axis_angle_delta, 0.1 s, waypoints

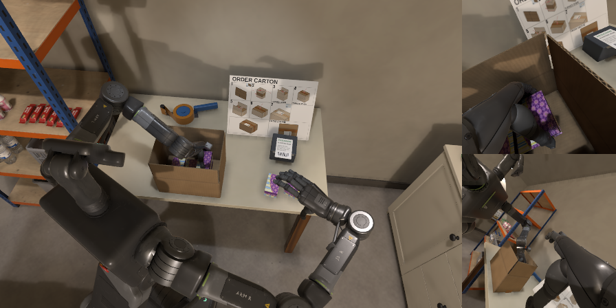R 380 -363 1171, 0 71 -71, 0 71 71, 96, tips 15 -36 106, 21 130 107, 4 131 108, -12 131 105, -30 124 85. L 463 61 915, 3 -30 -95, -86 -49 13, 93, tips 15 9 124, 21 -98 125, 4 -100 126, -13 -100 122, -27 -95 107. Base. Camera -78 -478 2047, 46 34 -82, 59 -80 0

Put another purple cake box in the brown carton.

right position: 0.0 0.0 0.0; thumb: 0.0 0.0 0.0; index: 0.0 0.1 0.0; middle: 0.0 0.0 0.1; little: 0.0 0.1 -0.1
left position: 0.0 0.0 -2.1; rotation: -0.14 -0.33 0.93 0.6; gripper: 7.8; thumb: 0.0 -1.1 0.2; index: 0.0 0.8 0.2; middle: 0.0 0.0 0.0; ring: 0.0 0.2 0.1; little: 0.0 -0.1 0.0
base: 0.0 0.0 0.0
